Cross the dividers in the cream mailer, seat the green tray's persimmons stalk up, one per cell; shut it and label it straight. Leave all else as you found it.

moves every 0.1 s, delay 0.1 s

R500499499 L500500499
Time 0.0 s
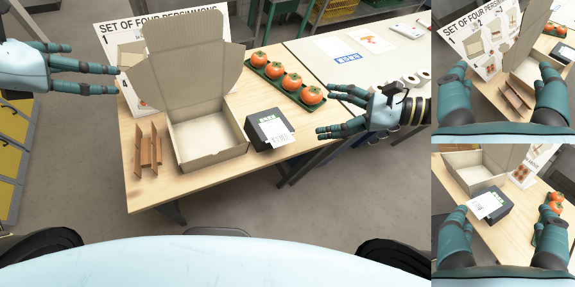C559 R577587328425550544536475590112t519434631i519566631m481566631r481434631e617590233 L440554327539557572587503451112t519566631i519434631m481434631r481566631e390586256

R500497499 L500497499
R500492499e500492500 L500492499e500492500
R500484499e500484500 L499483499e500484500
R499474499e500476500 L499475499e500475500
R499467499e501471502 L500467498e498468502
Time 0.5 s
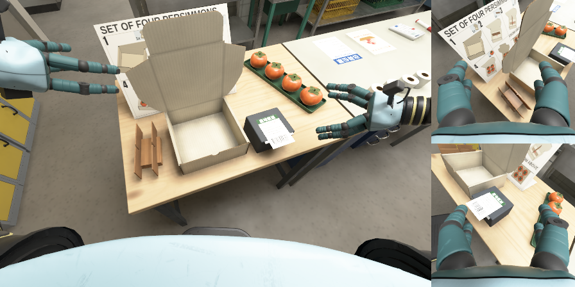C559 R577587328425550544536475590112t519434631i519566631m481566631r481434631e617590233 L440554327539557572587503451112t519566631i519434631m481434631r481566631e390586256

R499466499e501469502 L500466498e498467502
R500467499e501469501 L500467499e498468502
R500469499e501471500 L500470499e499470501
R500471499e500472500 L500472499e500472500
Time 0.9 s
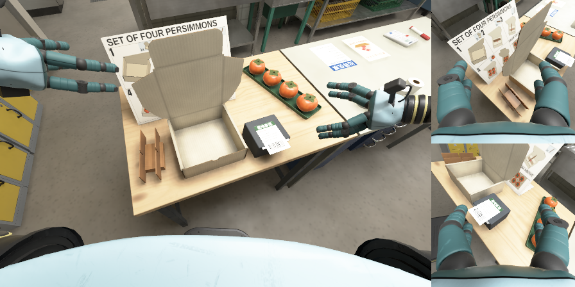C559 R577585328425550544536475590112t519434631i519566631m481566631r481434631e618588234 L440553327539558572587503451112t519566631i519434631m481434631r481566631e389583257

R500472499e500472500 L500472499e500472500
R500473499e500473500 L500472499e501473499
R500474499e499473499 L500473499e501474499
R500477499e498474498 L500477499e503478497
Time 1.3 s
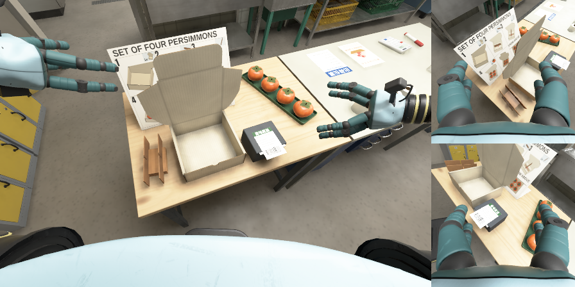C559 R577585328425550544536475590112t519434631i519566631m481566631r481434631e618589234 L440553327539558572587503451112t519566631i519434631m481434631r481566631e389584257

R500484499e498481498 L499485499e503485496
hold
hold
hold
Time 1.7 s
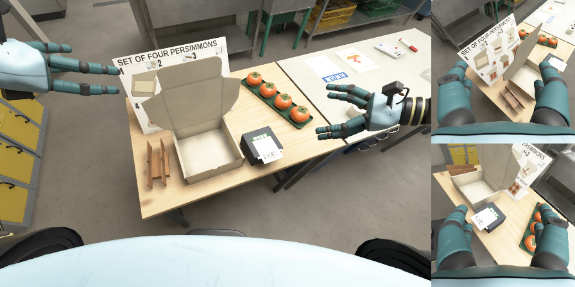C559 R577587328425550544536475590112t519434631i519566631m481566631r481434631e617590234 L440555327539557572587503451112t519566631i519434631m481434631r481566631e390586256

hold
B499497505
L500499498 B496491517
B491482534
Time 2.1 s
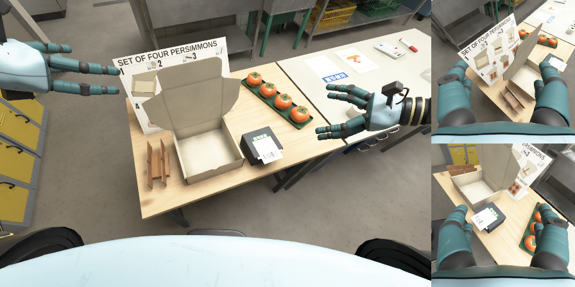C559 R578587328425550544536475590112t519434631i519566631m481566631r481434631e618590234 L440555327539558572587503451112t519566631i519434631m481434631r481566631e391586254

B488474550
B485467562
B484463569
B484462571
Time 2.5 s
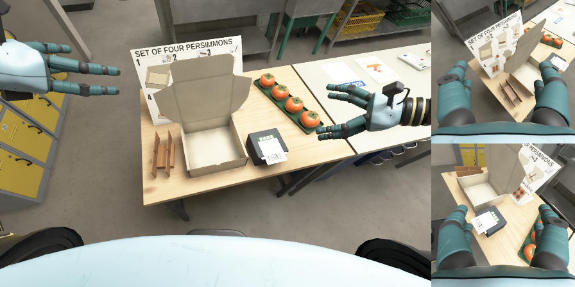C559 R578587327425550544536475590112t519434631i519566631m481566631r481434631e619590235 L440554327539557572587503451112t519566631i519434631m481434631r481566631e391586252

B485464567
B486468559
B489475547
R498499499 B493484531
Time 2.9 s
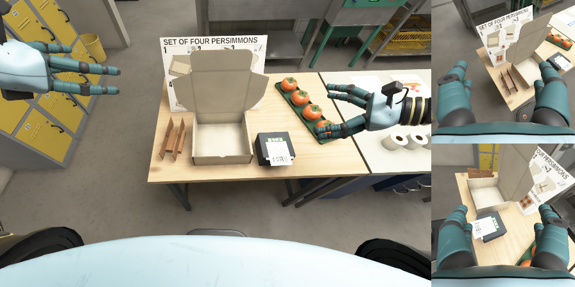C559 R577587328425550544536475590112t519434631i519566631m481566631r481434631e617590234 L440554327539557572587503451112t519566631i519434631m481434631r481566631e389586256

B497493514
hold
hold
hold
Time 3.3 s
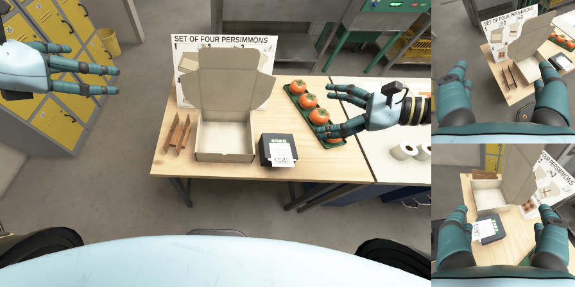C559 R577587328425550544536475590112t519434631i519566631m481566631r481434631e616590234 L440554327539557572587503451112t519566631i519434631m481434631r481566631e389586256

hold
hold
R493502499493502504500t500512500i500488500m500488500r500512500 L503509503498499501500t500488500i500512500m500512500r500488500
R484504500487504507500 L504520508496498501500
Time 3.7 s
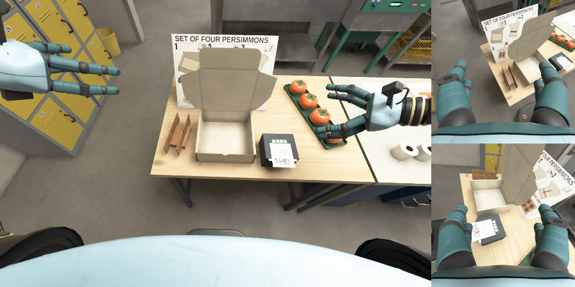C559 R577587328425550544536475590112t519435631i519565631m481565631r481435631e617590234 L440554327539557572587503451112t519566631i519434631m481434631r481566631e390586256

R477506501481505510500t500511500i500489500m500489500r500511500 L507533514494496501500t500489500i500511500m500511500r500489500
R475507501480506511500t500510499i500490499m500490499r500510499 L510541516493495502500t500489499i500511499m500511499r500489499
R475507500479506512500t500511500i500490500m500490500r500510500 L513550519492494503500t500489500i500511500m500511500r500489500
R475507499479506512500t500511500i500489500m500489500r500511500 L515555521491493503500t500489500i500511500m500511500r500489500e501502500
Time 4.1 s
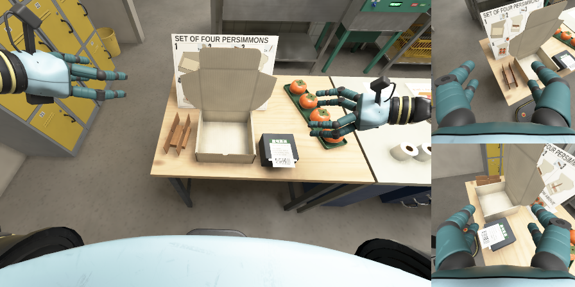C559 R570589328422550538542498591084t519450631i519551631m481551631r481449631e618589236 L443565332535563570589502454084t519549631i519449631m481449631r481551631e390587254

R475507499479506512500t500512500i500489500m500489500r500511500 L515559523490493503500t500488500i500512500m500512500r500488500e503503505
R475507500479506512500t500511500i500489500m500489500r500511500 L516560524490493503500t500488500i500511500m500511500r500489500e507506511
R475507500479506512500t500512500i500489500m500489500r500511500 L516561524490493503500t500488500i500512500m500512500r500489500e511509515
R475507500480506512500t500512500i500489500m500489500r500511500 L516561524490493503500t500488500i500512500m500512500r500488500e516513518
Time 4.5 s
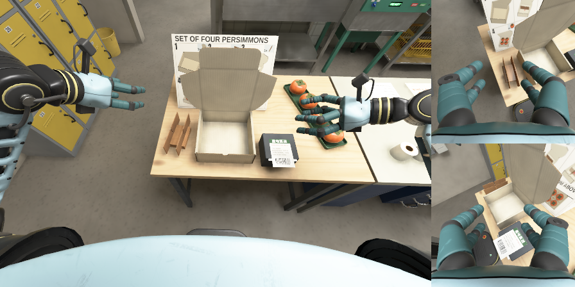C559 R562592328418548531547526584057t519465631i519538631m481538631r481462631e618589239 L447585340527572564592500461056t519535631i519462631m481462631r481538631e391588256

R475507500480506512500t500512500i500488500m500488500r500512500 L516561524490493503500t500488500i500512500m500512500r500488500e521517520
R475507500480506512500t500512500i500488500m500488500r500512500 L516561524490493503500t500488500i500512500m500512500r500488500e525518520
R475508500479505512500t500506500i500488500m500488500r500512500 L516561524490493503500t500495500i500513500m500513500r500487500e528519521
R475507500479505512500t500504500i500494500m500494500r500506500 L516560524490492503500t500494500i500506500m500506500r500494500e530518521
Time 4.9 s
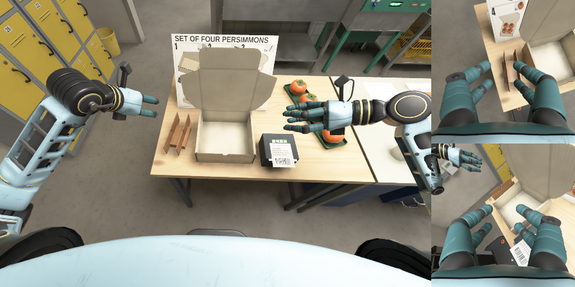C559 R555594328414544527547548574033t519478631i519527632m481527632r481473632e617590241 L452603347520579558595499468031t519522631i519474631m481474631r481526631e396592261

R475508499479506512500i500498499m500498499r500502499 L516559524490493503500i500506500m500506500r500494500e531517521
R475507499479506512500t500505499i500494498m500494498r500506498 L515556522491493503500t500496499i500504499m500504499r500496499e531514520
R475508499479506512500t500501500i500497500m500497500r500503500 L512545517493495502500t500493497i500511496m500511496r500489496e526511516
R475507499479506512500 L509533512495496502500t500499500i500501500m500501500r500498500
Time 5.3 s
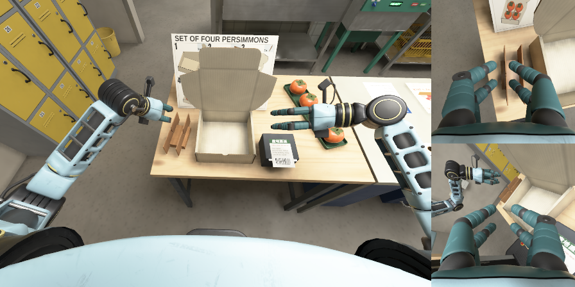C559 R545597328410537522543572554019t519483631i519519631m481519631r481481631e614593244 L457625355512586549597499477016t519516631i519483631m481483631r481517631e408598269

R475507500479506512500 L507524509496497501500t500502501
R475507499479506511500 L505519508497497501500
R475507500479506511500 L504513505
R475508499479506511500 Lr500501500
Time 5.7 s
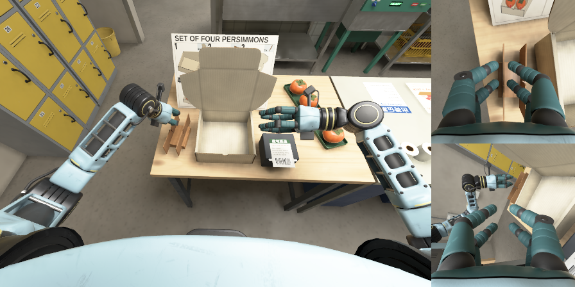C559 R538599329407531520536586535019t519482631i519518631m481518631r481482631e611596245 L459632358509589545598500480015t519516631i519485631m481485631r481515631e412600271

R474508499480506512500
R474508499480506512500
R474507499479506512500
R475507500479506511500
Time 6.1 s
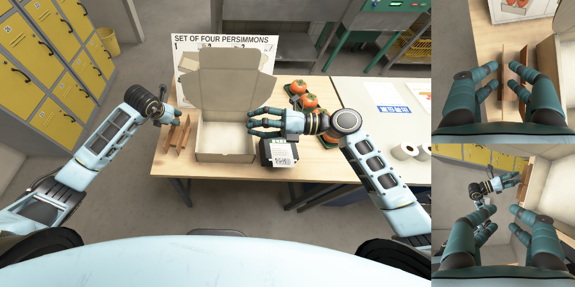C559 R529602329405522520524597508019t519482631i519518631m481518631r481482631e606600246 L459634359509589545598500481016t519516631i519484631m481484631r481516631e413600272

R475507499479506511500
R476507499480506511500
R476507499480506511500
R477507499481505511500
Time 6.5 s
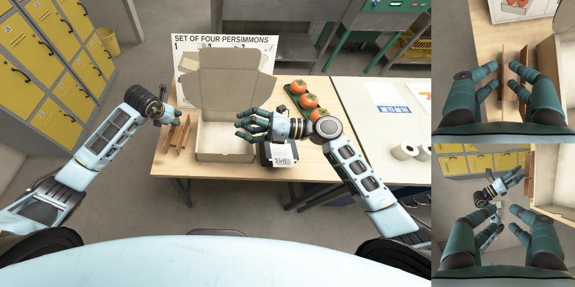C559 R520604329404514522511598484019t519482631i519518631m481518631r481482631e602603246 L459634359509589545598500481016t519516631i519484631m481484631r481516631e413600272

R484505499487504507500
R491502499493502504500
hold
hold
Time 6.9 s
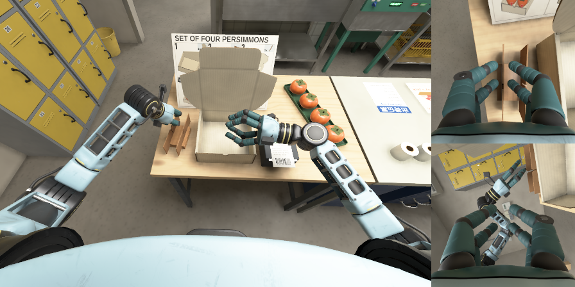C559 R516605329403510524502595470019t519482631i519518631m481518631r481482631e600605246 L460634359509589545598500481016t519516631i519484631m481484631r481516631e413600272

hold
hold
hold
R500499498 L499499498
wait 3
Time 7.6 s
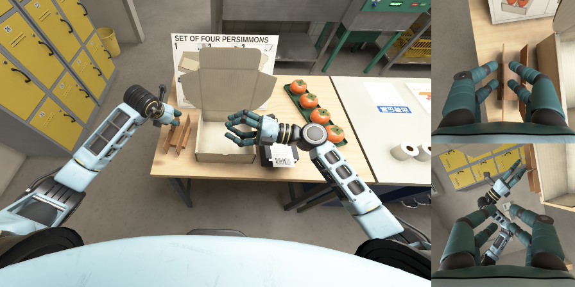C559 R515605329403510524502595469019t519482631i519518631m481518631r481482631e600605246 L459634359509589545598500481016t519516631i519484631m481484631r481516631e413600272

hold
L501509504
L502517508
L503521510
L503519509
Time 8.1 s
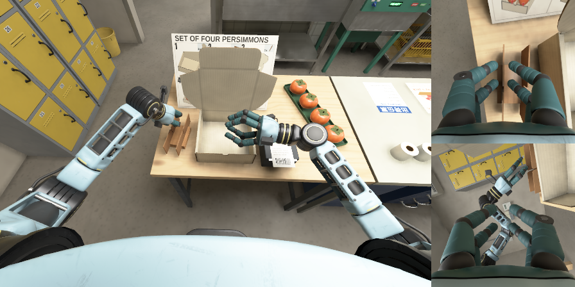C559 R515605329403510524502595469019t519482631i519518631m481518631r481482631e600605246 L460638361509589544598500481016t519516631i519484631m481484631r481516631e414600273

L502517507
L501514506
L501510504
hold
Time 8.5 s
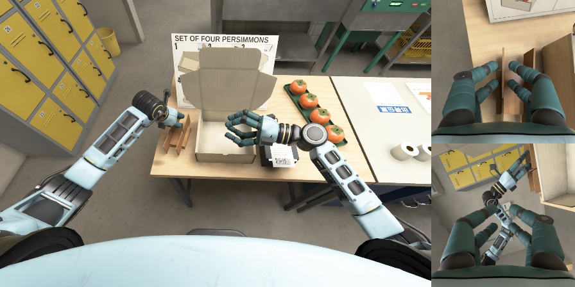C559 R515605329403510524502595469019t519482631i519518631m481518631r481482631e600605246 L460644364509589544598500481016t519516631i519484631m481484631r481516631e416601274

hold
Lt500495500i500505500m500505500r500495500
hold
Lt500495500i500505500m500505500r500495500
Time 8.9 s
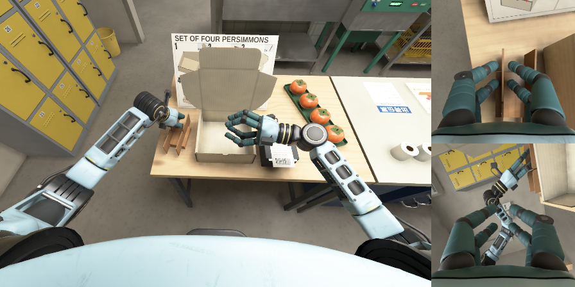C559 R515605329403510524502595469019t519482631i519518631m481518631r481482631e600605246 L460644364509589545598500481010t519513631i519487631m481487631r481513631e417601274

Lt500495500i500505500m500505500r500495500
Lt500495500i500505500m500505500r500495500
Lt500495500i500505500m500505500r500495500
L500497499t500497500i500505500m500505500r500495500
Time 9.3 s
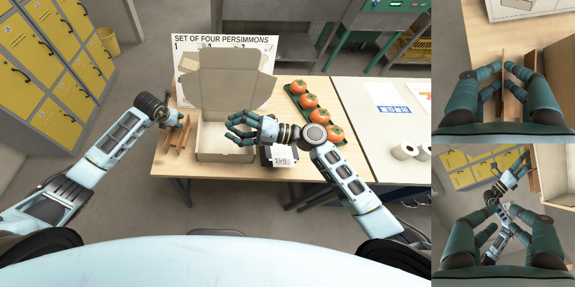C559 R515605329403510524502595469019t519482631i519518631m481518631r481482631e600605246 L460644364509589545598500481001t519508632i519491632m481491632r481508631e417601274

L500488499t500494497i500509496m500509496r500492496
L500476499t500489494i500518490m500518490r500483491e500497504
L500463499500500499500t500484491i500524485m500524485r500477486e499494506
L500455498500499498500t500485492i500523486m500523486e498493508
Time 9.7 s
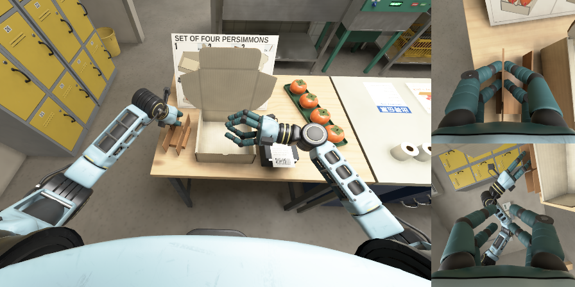C559 R515605329403510524502595469019t519482631i519518631m481518631r481482631e600605246 L460640364509589545598500481000t519507631i519493631m481493631r481507631e416600274

L502458497500496492500i500522487m500522487
L504466496499493486500
L505475495499491481500
L505483494498490479500
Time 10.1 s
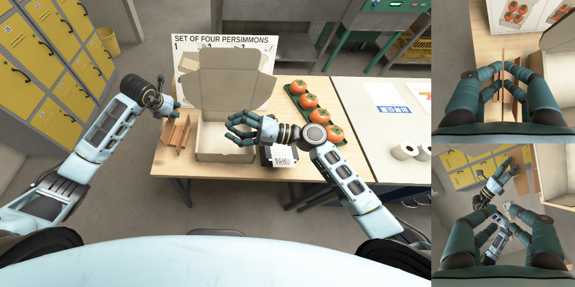C559 R515605329403510524502595469019t519482631i519518631m481518631r481482631e600605246 L462626363517588545598487487000t519506631i519493631m481493631r481506631e415599275

L505488494499490478500
L505490494499490478500
L505492494499490478500e504511483
L505493494499490478500
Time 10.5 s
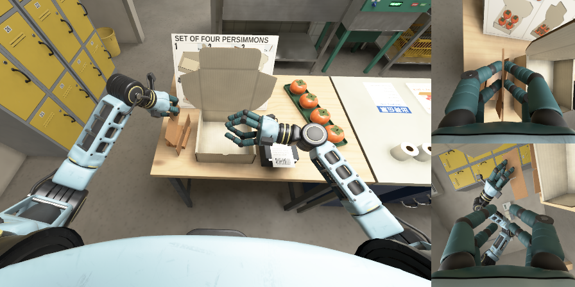C559 R515605329403510524502595469019t519482631i519518631m481518631r481482631e600605246 L464623362531583547594466497000t519506631i519493631m481493631r481506631e414601271

L506494494499489478500
L507495494499489478500
L507495493499490478500
L507495493499490478500
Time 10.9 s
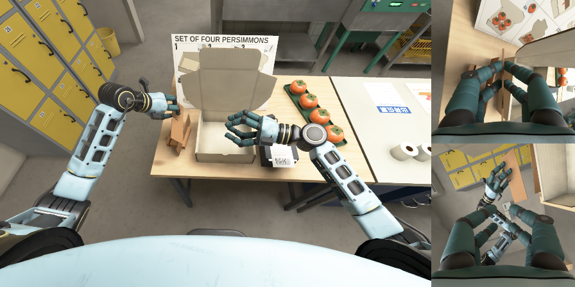C559 R515606329403510524502595469019t519482631i519518631m481518631r481482631e600605246 L466621360545574550582444508000t519506631i519493631m481493631r481506631e416605265

L507495493499490478500
L508495494499490478500
L509495494499490478500e517513479
L510495494499489478500
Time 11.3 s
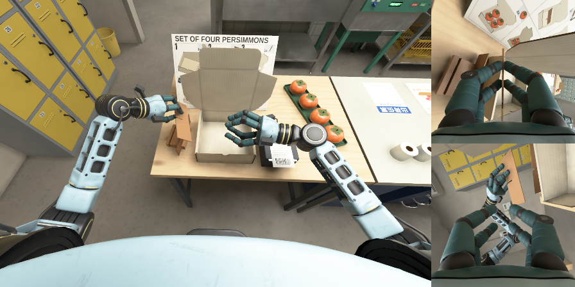C559 R515606329403510524502595469019t519482631i519518631m481518631r481482631e600605246 L469619358556562555565426518000t519506631i519493631m481493631r481506631e419609259

L512495493499489478500
L513495493499489478500
L515495493499490478500
L517495493499490478500
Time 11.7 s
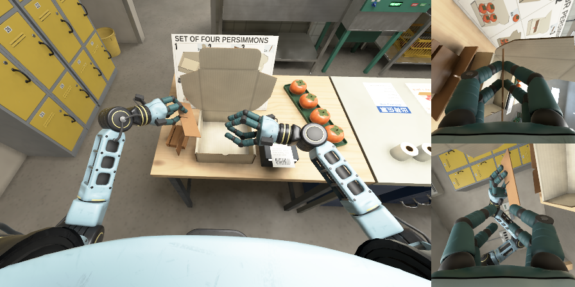C559 R515606329403510524502595469019t519482631i519518631m481518631r481482631e600605246 L474617356564546562538411526000t519506631i519493631m481493631r481506631e427614250

L521495493499490478500
L524495493499489478500
L527495493499489478500
L527495493500490480500
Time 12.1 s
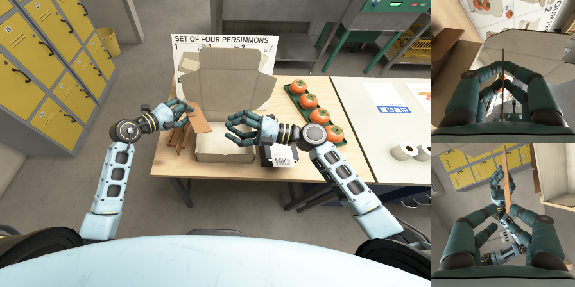C559 R515606329403510524502595469019t519482631i519518631m481518631r481482631e600605246 L481615355565531569512405530000t519506631i519493631m481493631r481506631e436616242

L520496495500493486500
hold
L503499498500499497500
hold
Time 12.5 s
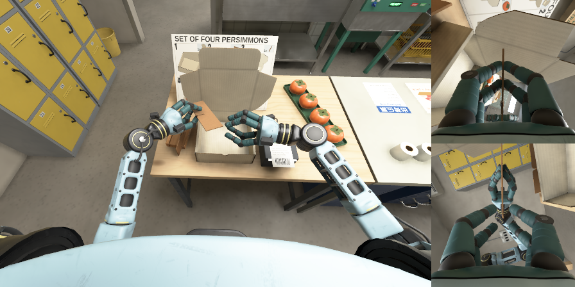C559 R515606329403510524502595469019t519482631i519518631m481518631r481482631e599605246 L486614354564523573498405531000t519506631i519493631m481493631r481506631e441617239

hold
hold
R489500501501500499500
R480501504
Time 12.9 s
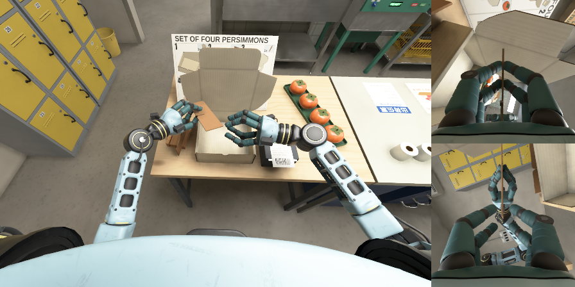C559 R515606329403510524502595469019t519482631i519518631m481518631r481482631e599605246 L486614354564522573498405531000t519506631i519493631m481493631r481506631e441617239

R475501506501500498500
R476501505
R480501504
R483501503
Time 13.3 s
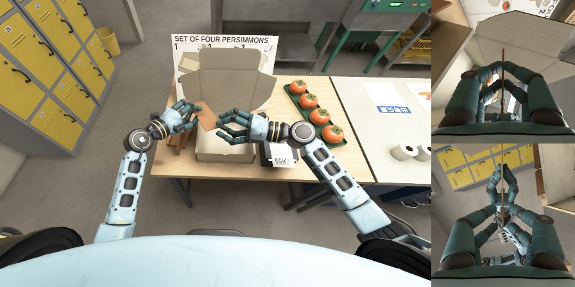C559 R508606331404511524504595470019t519482631i519518631m481518631r481482631e597606249 L486614354564522573498405531000t519506631i519493631m481493631r481506631e442617238

R489500501
hold
hold
R499500499t500506500i500494500m500494500r500506500
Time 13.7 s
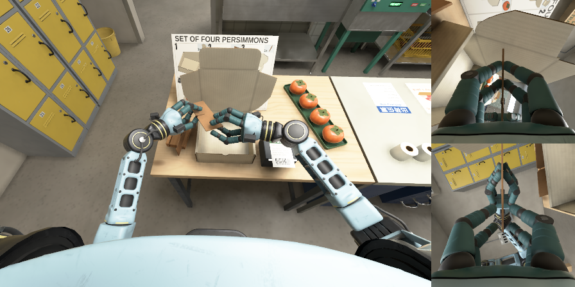C559 R504606332404511524504595470019t519482631i519518631m481518631r481482631e594607252 L486614353564522573498405531000t519506631i519493631m481493631r481506631e442617238

hold
Rt500506500i500494500m500494500r500506500 Lt500487493i500522486
Rt500506500i500494500m500494500r500506500
R500499499t500506500i500494500m500494500r500506500
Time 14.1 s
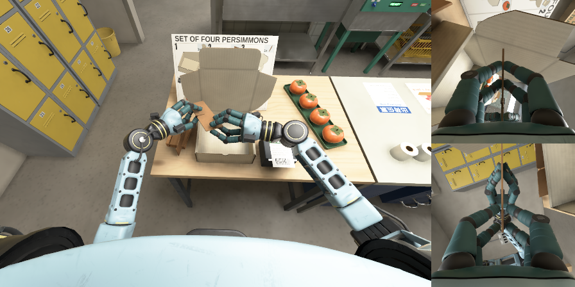C559 R504607332404511524504595470006t519490631i519511631m481511631r481489631e594607252 L486614354564522573498405531000t519506630i519493631m481493631r481506631e441617239

Rt500506500i500494500m500494500r500506500
Rt500502499i500498499m500498499r500502499 Lt500490495i500517491m500517490r500483490
Rt500507496i500490495m500490495r500510495 Lt500496498i500506497m500506497r500494497
Rt500512493i500481489m500481489r500518490 Lt500501500i500499500m500499500r500501500
Rt500515491i500476486m500477486r500522486 Lt500503500i500497500m500497500r500503500
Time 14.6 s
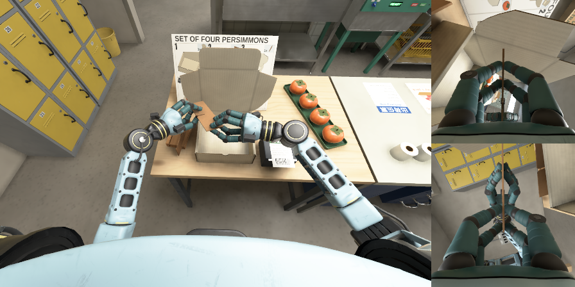C559 R504606332404511524504595470000t519493631i519508631m481508631r481493631e594607252 L486614353565522573498405531000t519507630i519492631m481492631r481507631e441617239

Rt500514492i500477487r500522487 Lt500505500i500495500m500495500r500505500
Ri500478487r500521488 Lt500508500i500492500m500492500r500509500
Li500494500r500507500
Lm500496500
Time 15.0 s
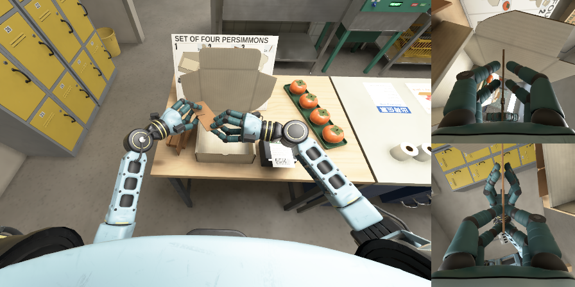C559 R504606332404511524504595470000t519494630i519507631m481507630r481494630e594607252 L486614354564522573498405531013t519515631i519485631m481485631r481515631e441617239

L498499497t500501500
L490496487500500501500e497500489
L480494476500501503500e489498480
L477496473501504508500
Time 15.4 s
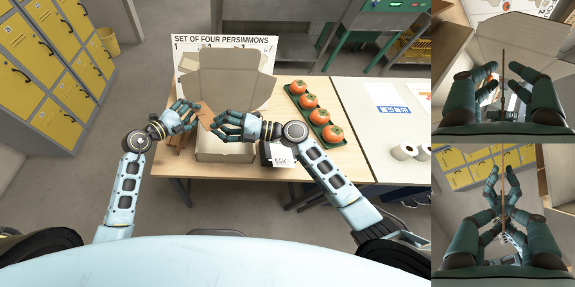C559 R504606332404511524504595470000t519494630i519507631m481507630r481494630e594607251 L485614352564523573499405531016t519516631i519484631m481484631r481516631e441617237

L479500476502507514500
L484505484502509519500
R500500500501500499500 L488508489502510521500
R503499500503501493500 L492510493502510522500
